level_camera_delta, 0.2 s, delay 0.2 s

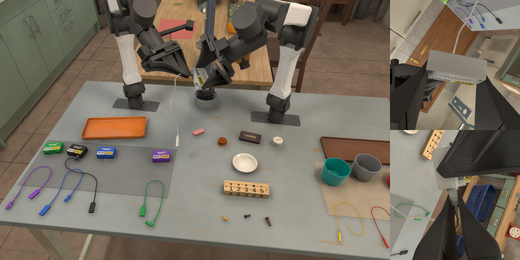R -22 413 668, 53 67 -52, 49 -74 -46, 9. L 20 427 668, -85 52 -6, 31 40 -86, 59. Camera 755, 0 69 73, 100 0 0

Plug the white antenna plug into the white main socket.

R499500499500501500515 L501501501501500499490
